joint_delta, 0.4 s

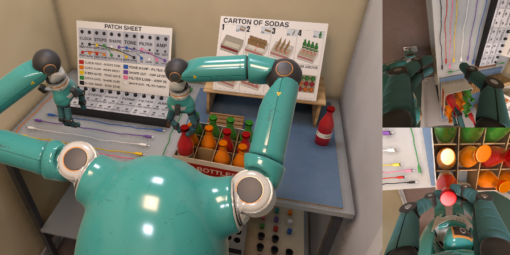R joints 147 44 -85 109 -61 85 4, 370 21 211, 7 -3 -100, 0 -100 3, 12, tips 0 -14 144, 12 14 146, -12 16 146. L joints 144 124 -69 136 -57 106 46, 293 353 278, 28 -2 -96, 96 -4 28, 49, tips 0 34 145, 12 -32 147, -12 -33 146. Torso joints 392. Base. Camera -500 -234 955, 75 20 -63, 24 -97 -2

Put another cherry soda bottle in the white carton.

R475490471533461454524488t500525487i500479491m500478490 L499501499501499499500501t500500500i500500500m500500500 B500500500
